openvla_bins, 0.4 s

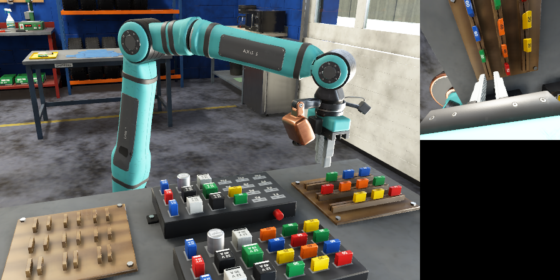R 279 49 937, -1 94 35, 30 34 -89, 18. Camera 460, 0 -93 -36

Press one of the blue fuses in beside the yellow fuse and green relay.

175 141 155 128 128 128 41
